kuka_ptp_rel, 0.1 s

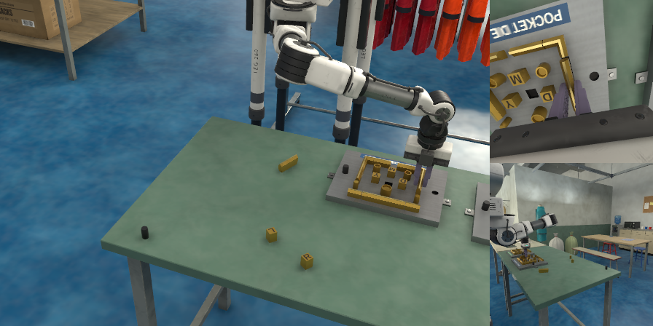R joints -15 103 -105 102 100 -73 112, 468 455 47, 0 0 -100, -2 100 0, 12. Torso joints 668. Base. Camera 1741 478 927, -76 -31 -57, -39 92 1

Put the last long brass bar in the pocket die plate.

PTP_REL {A1 -0.31, A2 0.22, A3 -0.67, A4 -0.11, A5 0.15, A6 0.65, A7 0.01}
GRIP(0.0)
